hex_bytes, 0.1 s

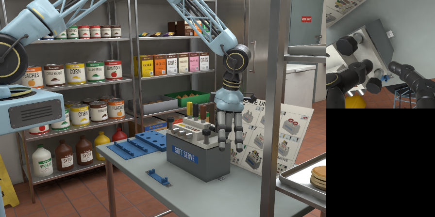R 199 335 1000, -14 97 22, 7 23 -97, 26, tips 0 -26 176, 30 121 160, 0 24 178, -30 125 157. Base. Camera 527, -1 23 97, 100 3 0

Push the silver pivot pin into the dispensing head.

7E07CA814800800800D26800800800800800800800800800800800800800800800
